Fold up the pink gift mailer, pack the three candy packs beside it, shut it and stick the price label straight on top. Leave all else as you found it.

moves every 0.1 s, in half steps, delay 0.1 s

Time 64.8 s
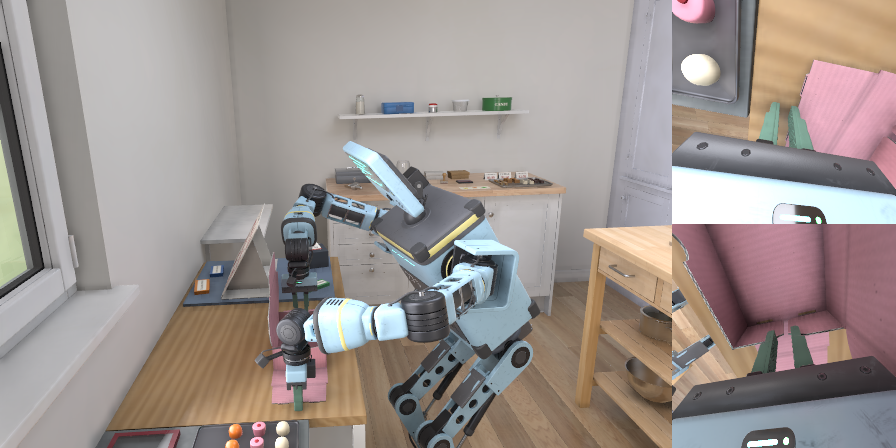C516 R468678614503600499400503494020e474601688 L473694516500600500495501600014e546624497

L496458524
L495462529e498476504
L496468534e493480508
L495480539503500500500e495488506
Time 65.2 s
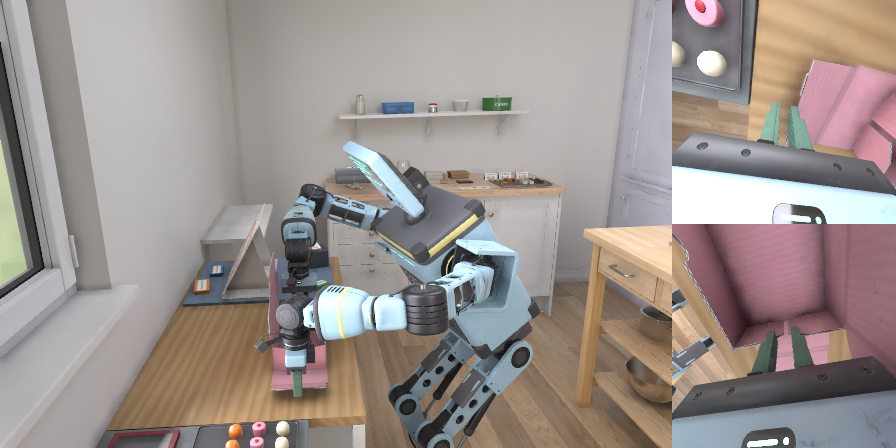C516 R468678614503600499400503494020e474601688 L473685518500600499495501600013e545619497

L495498542e489496509
L494526548e483506511
L494556551504502499503
L495562542502500499500
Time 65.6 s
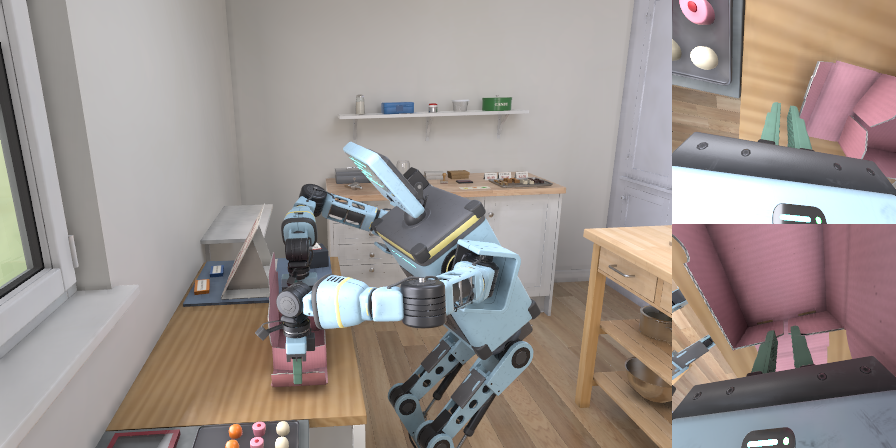C516 R468678613503600499400503494020e474602688 L472682525500600499495501600014e543618499

L495560536
L494538525
L495506514500500500509
L496480511
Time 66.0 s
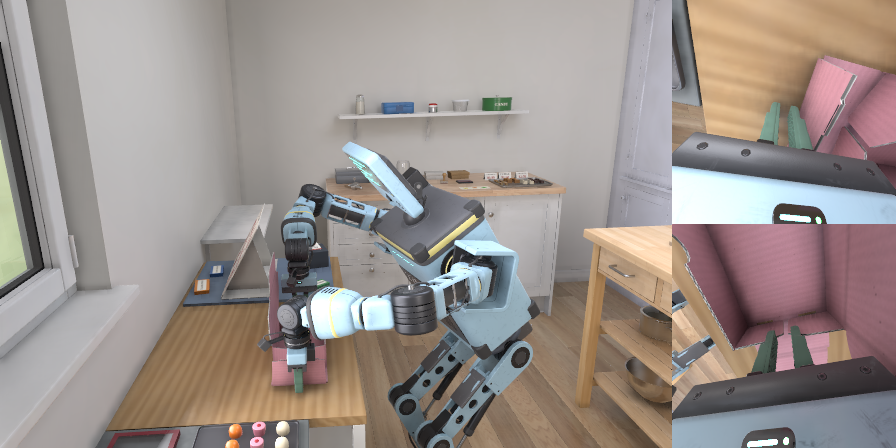C516 R468678613503600499400503494020e474602688 L472693532500600500495500600013e540622501

L497462510500500500516
L498454520
L496456531503500500509
L495456536
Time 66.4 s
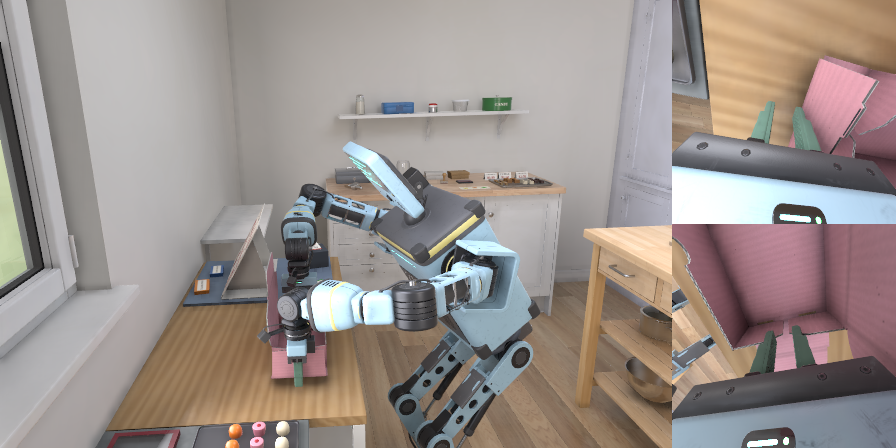C516 R468678613503600499400503494024e474601688 L472686533500600499495501600027e540619501

L496464546503502500511
L496472546e485480517
L495482552502500499505e485480519
L496490551502500499500
